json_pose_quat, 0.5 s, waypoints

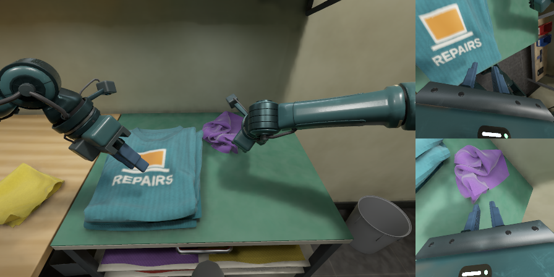R 591 -112 894, 66 1 -75, 60 -61 52, 22. L 400 147 976, 8 -47 -88, -52 -77 37, 32. Base. Head 0 40. Camera 114 0 1283, 77 0 -64, 0 -100 0
{"right": {"position": [0.591, -0.112, 0.894], "rotation": [0.154, 0.838, 0.417, 0.318], "gripper": 0.022}, "left": {"position": [0.400, 0.147, 0.976], "rotation": [0.224, 0.936, -0.250, 0.104], "gripper": 0.032}, "base": [0.000, 0.000, 0.000], "head": [0.001, 0.698]}

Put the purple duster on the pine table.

{"right": {"position": [0.593, -0.103, 0.875], "rotation": [0.243, 0.646, 0.622, 0.370], "gripper": 0.019}, "head": [0.000, 0.696]}
